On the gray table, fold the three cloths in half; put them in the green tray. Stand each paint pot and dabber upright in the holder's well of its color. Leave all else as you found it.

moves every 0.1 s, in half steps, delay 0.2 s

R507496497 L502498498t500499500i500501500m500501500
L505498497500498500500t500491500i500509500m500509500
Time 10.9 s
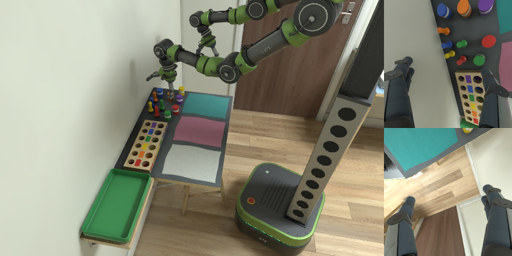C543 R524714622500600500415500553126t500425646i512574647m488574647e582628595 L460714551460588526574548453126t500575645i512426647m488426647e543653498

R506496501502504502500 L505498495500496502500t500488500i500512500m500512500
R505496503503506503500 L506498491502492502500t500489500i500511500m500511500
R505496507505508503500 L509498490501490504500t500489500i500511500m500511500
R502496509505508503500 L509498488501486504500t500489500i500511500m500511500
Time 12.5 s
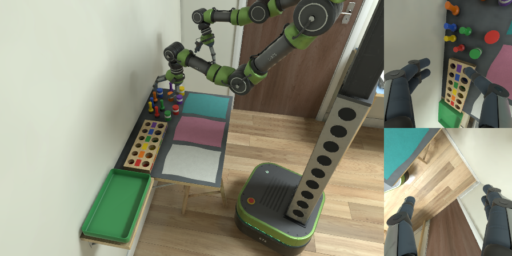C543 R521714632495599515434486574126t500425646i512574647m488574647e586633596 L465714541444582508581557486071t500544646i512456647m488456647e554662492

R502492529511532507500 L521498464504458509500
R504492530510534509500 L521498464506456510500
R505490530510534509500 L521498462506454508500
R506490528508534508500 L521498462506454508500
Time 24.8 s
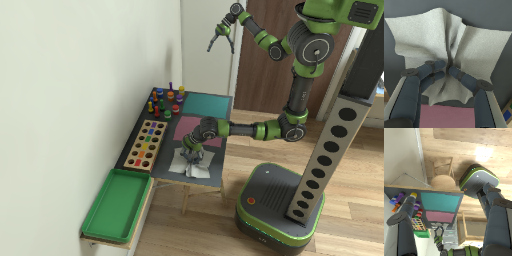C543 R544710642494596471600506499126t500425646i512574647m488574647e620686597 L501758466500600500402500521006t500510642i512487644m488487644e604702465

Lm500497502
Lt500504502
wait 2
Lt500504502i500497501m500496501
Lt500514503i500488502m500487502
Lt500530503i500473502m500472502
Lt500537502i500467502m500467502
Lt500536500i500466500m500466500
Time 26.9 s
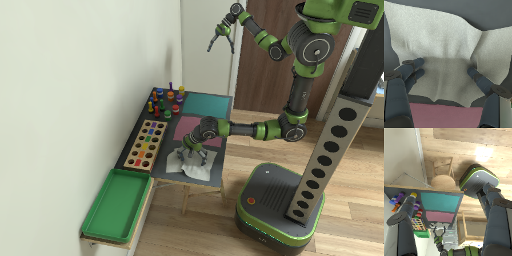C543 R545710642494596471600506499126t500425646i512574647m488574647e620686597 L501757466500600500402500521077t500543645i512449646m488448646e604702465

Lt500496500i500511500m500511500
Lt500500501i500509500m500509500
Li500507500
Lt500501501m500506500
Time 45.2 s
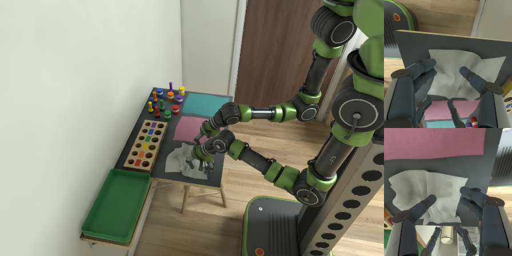C543 R518750477488599491597510480045t500469646i512531647m488531647e626702496 L509750448492599513402490518045t500531646i512469647m488470647e603702390

R502522500 L502520500
R502516500 L502516498
L502510500
hold
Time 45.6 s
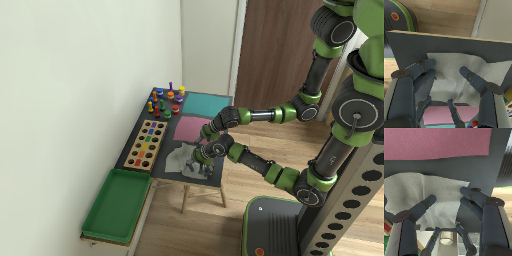C543 R518755477488599490597510480045t500469646i512531647m488531647e626702496 L509755448492599514402490518045t500531646i512469647m488470647e603702390

R504504501 L504502499
R506504501 L507502497
R512504501 L513502495
R518504502i500501500 L518502492
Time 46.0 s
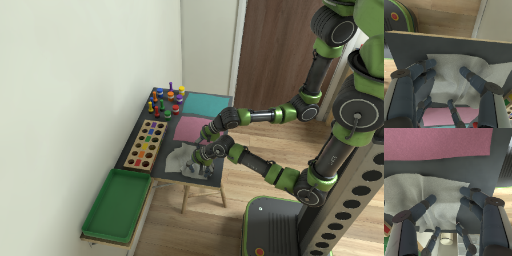C543 R518756477488599490597510480045t500469646i512530647m488531647e626702496 L509756448492599514402490518044t500531646i512470646m488470647e603702390

R524502503 L523502489i500497501
R526502504 L527500488
R528500504i500505501 L529500488i500494502
R528500504i500506501 L529500488i500493502
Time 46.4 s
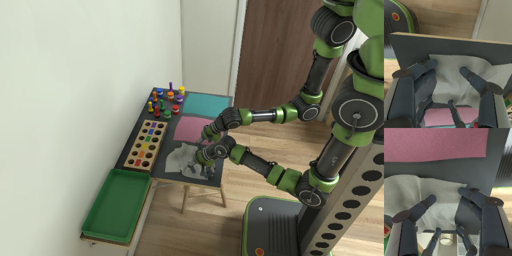C543 R520756477488599490597510480043t500469646i512527646m488531647e628702497 L511756447492599514402490518043t500531646i512473646m488470647e605702389

R528500502 L527502490
R526500502i500507502 L527502488i500493502
R526500502 L527502488i500492502
R524502503i500507502 L527502488
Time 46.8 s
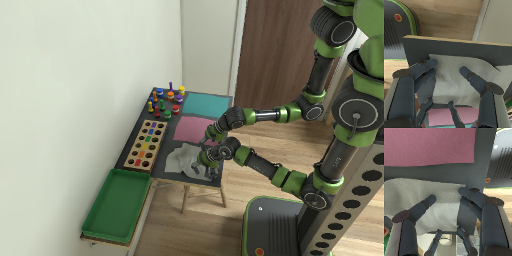C543 R524756478488599490597510480044t500469646i512528646m488531647e633702498 L516756446492599514402490518043t500531646i512473646m488470647e609702386

R520502503 L523502491i500490501
R516502502i500508501 L518502492
Li500489501
Ri500509501
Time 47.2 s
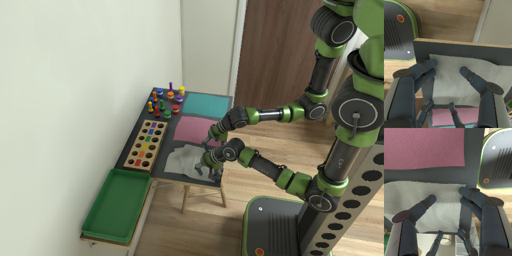C543 R527756478488599490597510480044t500469646i512528646m488531647e636702499 L519756444492599514402490518043t500531646i512472646m488470647e612702384

R504502501
R504502501i500509501 Li500491501
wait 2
R502498500 L504498499
R502492500i500508502 L502494500
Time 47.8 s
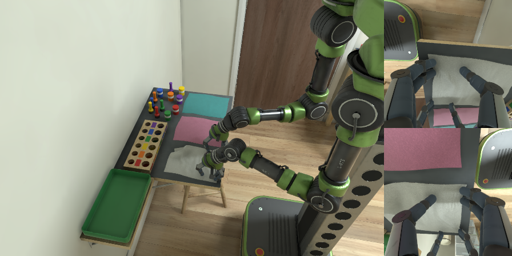C543 R528756479488599490597510480045t500469646i512530646m488531647e637702499 L520756444492599514402490518045t500531646i512469646m488470647e612702384

R498486502500500498500 L500486500498500500500
R493478503 L496480501i500495501
R483476504503500497500i500501500 L487476505497502497500i500502500
R476478507505502495500i500495499 L478478507495502497500i500506500
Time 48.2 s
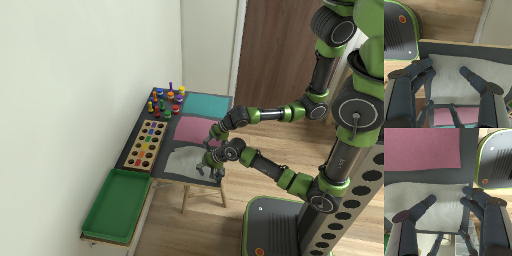C543 R528755479489599490598509480048t500469646i512537648m488531647e636702499 L520755444492599513402490518048t500531646i512463647m488470647e612702384

R467484509505502495500i500493499 L467484509493502496500i500507499
R463492510506500493500i500494499 L463492510491500496500
R459496511506500493500 L459496511493500496500
R458498513506500493500 L458498513493500496500
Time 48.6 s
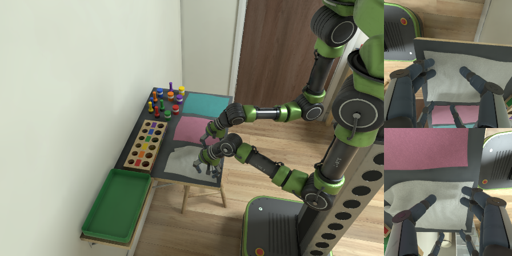C543 R524752480491599493598507479046t500469646i512533647m488531647e632702498 L516752445494599510402492519046t500531646i512467647m488470647e608702386

R456500513505500495500 L458500513493502496500i500501500
R458500513505500495500 L458500513493502496500
R459500511505500495500 L458500513495502497500
R459500511505502495500 L460502511495500497500
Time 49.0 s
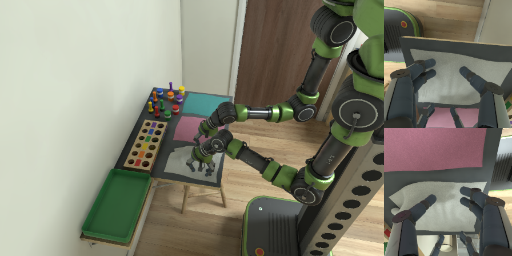C543 R516752482495600496598504480045t500469646i512531647m488531647e621702496 L508752447497600505402496520045t500531646i512469647m488470647e599702393

R460502511506502493500 L463504510493500496500
R465506510506502493500 L467506509493500496500
R474512506 L475512509
R485518505 L485518505496502499500
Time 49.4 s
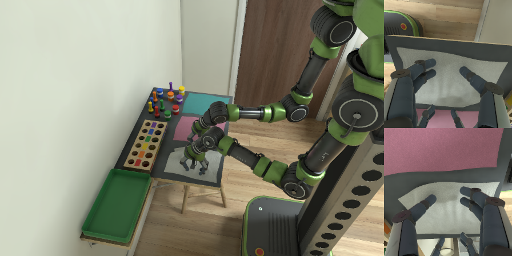C543 R509753484499600499598501479045t500469646i512531647m488531647e612701494 L502753449500600502402499520045t500531646i512469647m488470647e592701397

R493522503 L493520503
R498520502 L498520500
R498516500 L500516500
R500512500 L500512500
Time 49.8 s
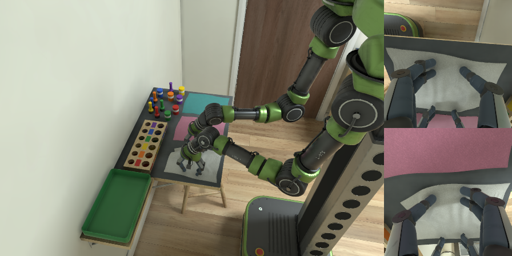C543 R507756485500600500598500479045t500469646i512531647m488531647e610701494 L499756450500600500402500521045t500531646i512469647m488470647e589700399

R500508500 L500508500
hold
Lt500501500
Ri500499500m500499500 Li500501500
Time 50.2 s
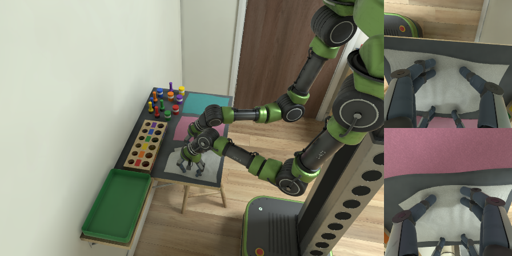C543 R507757485500600500598500479045t500469646i512531647m488531647e610701494 L499757450500600500402500521045t500531646i512469646m488469647e589700399

Rm500499499
hold
Rt500505500i500495500m500494500 Lt500495500i500505500m500505500
Rm500495500
Rt500505500
Rt500505500i500499500m500495500 Lt500495500i500501500m500505500
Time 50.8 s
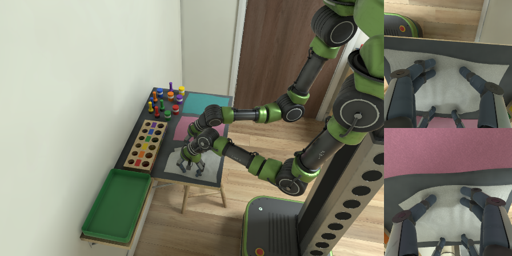C543 R507757485500600500598500479044t500469646i512532647m488530646e609701494 L499757450500600500402500521044t500531645i512469646m488469647e589700399

Rt500505500m500495500 Lt500495500m500505500
Rt500505500 Lt500495500m500505500
Rt500506500i500499500m500495500 Lt500499500i500501500m500505500
Rt500506500i500499500m500495500 Li500501500m500505500
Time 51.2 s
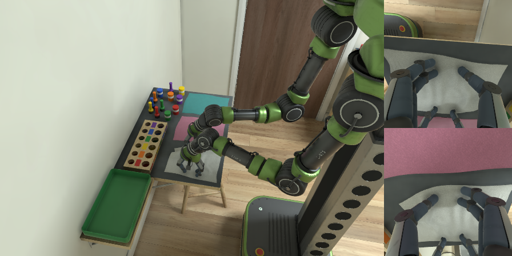C543 R506757485500600500598500479038t500473646i512532647m488524646e609701494 L499757450500600500402500521039t500527646i512468647m488474647e589700399

Rt500501499i500499500m500495500 Lm500505500
Rm500495500 Lm500506500
Rm500495500
Rm500495500 Lt500497499i500502500m500503499
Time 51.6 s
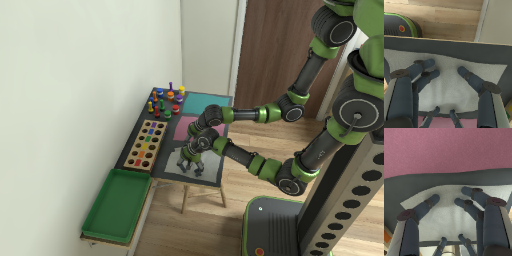C543 R506757485499600500598501479034t500475646i512533647m488518646e609701494 L499757450500600500402500521038t500527646i512468647m488478647e589700399

Rm500495500 Lt500491498i500505499m500506498
Rm500495500 Lt500487496i500509498m500510497
Ri500499500m500499499 Lt500486496i500510498m500511497
Rt500506499i500496500m500495498 Li500511498m500509497
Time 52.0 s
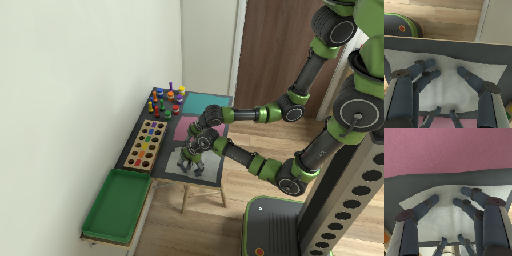C543 R507757485500600500598500479032t500475645i512532646m488515647e609701494 L499757450500600500402500521032t500524645i512469646m488480646e589700399

Rt500511497i500492499m500491497 Lt500493498i500510499m500507498
Rt500513496i500489498m500490496 Li500509499m500506499
Rt500510496i500488498m500492497 Lt500496499
Rt500506498i500488498m500494498 Lt500497500i500506500m500504500
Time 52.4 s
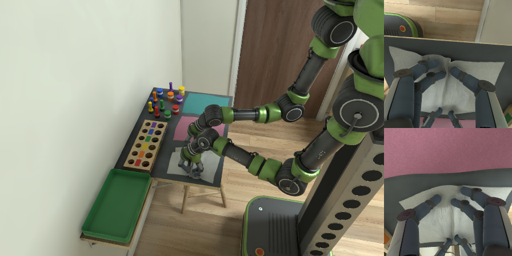C543 R507757485500600500598500479022t500481644i512531646m488510645e609701494 L499758450500600500402500521011t500512641i512477645m488490644e589700399

Rt500495504i500502501m500504503 Lt500497500i500506500m500504500
Rt500496505m500503504 Lt500497500
Rt500497504m500502504 Lt500497499i500506499m500504499
Rt500502501m500498501 Lt500496499i500506499m500504499
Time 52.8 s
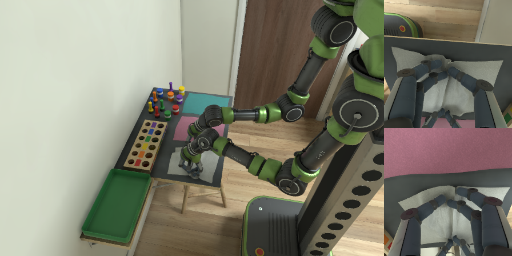C543 R507757485500600500598500479012t500486643i512525645m488506644e609701494 L499758450500600500402500521004t500508641i512481645m488493644e589700399

R500500500t500503501m500496501 L500500500i500506499m500505499
Rt500504500m500495500
Rt500505500 Lt500496499
R502502500t500505500m500499499 Li500503499m500506498
